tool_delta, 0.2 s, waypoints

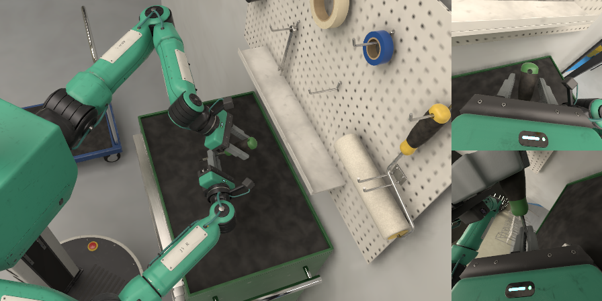R 14 992 677, -15 3 99, 65 75 8, 5. L 103 925 659, 78 61 -10, -13 0 -99, 51. Camera 1168, 4 82 57, 100 -5 0

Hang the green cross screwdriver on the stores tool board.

R500500500500500500495 L500499500500500500460
